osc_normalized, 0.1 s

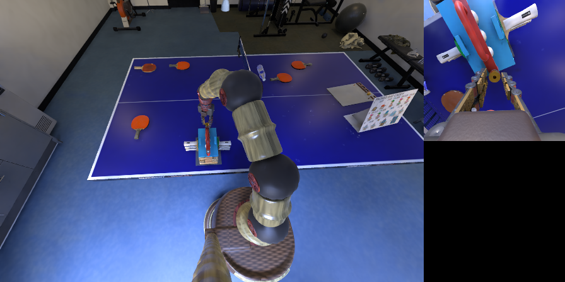R 645 194 234, 0 0 -100, 37 93 0, 35. Base. Head -3 60. Camera 46 191 1038, 49 -3 -87, -5 -100 0

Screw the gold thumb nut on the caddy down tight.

[0.000, 0.000, 0.000, -0.001, -0.012, 0.052, 0.68, 0.000, 0.000, 0.000, 0.000, 0.000]
